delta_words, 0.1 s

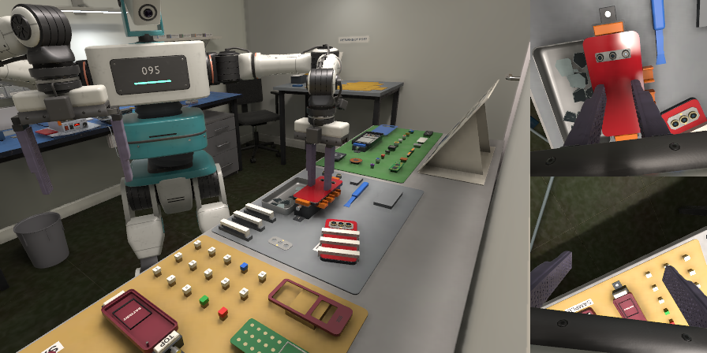R -342 226 535, 0 100 0, 96 0 29, 128. L 127 358 757, 0 100 0, 79 0 -61, 36. Camera 417, -2 40 92, 100 5 0

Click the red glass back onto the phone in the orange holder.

R right 0 tipaway 0 L down 3 tipaway 0
